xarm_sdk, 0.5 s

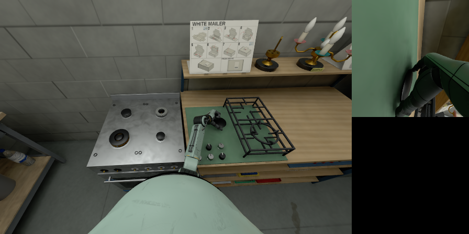R 687 -340 885, -4 -81 -59, 100 -5 0, 78, tips 20 -10 148, 20 122 149, 8 52 89, -13 48 80. Base. Head -1 50. Camera 107 -2 1641, 64 -1 -77, -2 -100 0
arm.set_servo_cartesian([686.9, -340.1, 885.4, -179.6, 54.1, 87.5])
arm.set_gripper_position(577)
arm.move_thumb(19.5, -10.1, 148.2)
arm.move_index(19.7, 121.9, 149.0)
arm.move_middle(7.9, 52.3, 89.3)
arm.move_ring(-13.4, 48.0, 79.5)
base.move(0.0, 0.0, 0.0)
head.move(-1.1, 50.1)

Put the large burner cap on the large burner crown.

arm.set_servo_cartesian([688.4, -322.7, 905.9, -179.6, 54.1, 87.5])
arm.set_gripper_position(578)
arm.move_thumb(19.4, -10.3, 148.0)
arm.move_index(19.0, 122.7, 149.3)
arm.move_middle(7.9, 52.4, 89.1)
arm.move_ring(-13.3, 48.0, 79.6)
